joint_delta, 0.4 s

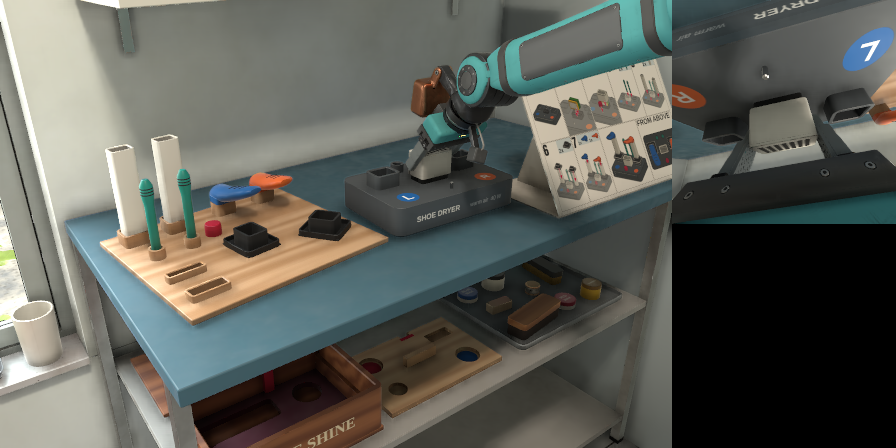R joints 13 -7 119 6 28 -8, 693 -132 98, 63 -9 -77, 15 99 0, 71. Camera -53 698 471, 71 -57 -41, -64 -77 -3

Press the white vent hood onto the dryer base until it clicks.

R500503508502489497490
